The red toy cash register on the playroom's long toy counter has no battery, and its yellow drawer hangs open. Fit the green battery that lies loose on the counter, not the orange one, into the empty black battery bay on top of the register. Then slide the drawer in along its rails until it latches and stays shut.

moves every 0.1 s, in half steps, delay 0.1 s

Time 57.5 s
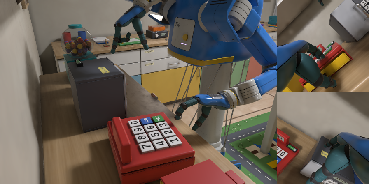C525 R490545429506598483405500468072t515487623i516605624m506543574e469496517 L540597402439577481574564522092t515505625i521402626m505394624e648574471

L520440509e528466497
L513456506i500499500e558420453
L507474503m500501500e560412439
Le532446462
hold
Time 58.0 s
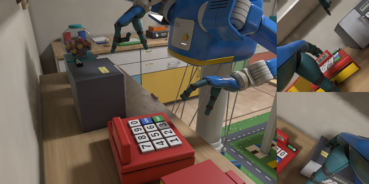C525 R490545429506598483405500468072t515487623i516605624m506543574e469496517 L544586403439577481574564522096t515512623i521394624m504393625e658559463

hold
hold
hold
hold
hold
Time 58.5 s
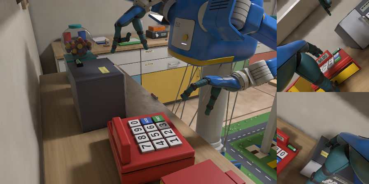C525 R490545429506598483405500468072t515487623i516605624m506543574e469496517 L544586403439577481574564522096t515512623i521394624m504394625e658559463

hold
hold
hold
hold
hold
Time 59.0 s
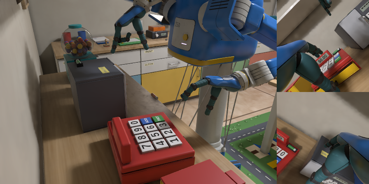C525 R490545429506598483405500468072t515487623i516605624m506543574e469496517 L544586403439577481574564522096t515512623i521394624m504394625e658559463

hold
hold
hold
hold
hold
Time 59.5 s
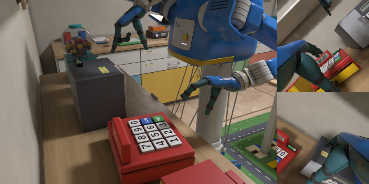C525 R490545429506598483405500468072t515487623i516605624m506543574e469496517 L544586403439577481574564522096t515512623i521394624m504394625e658559463

done
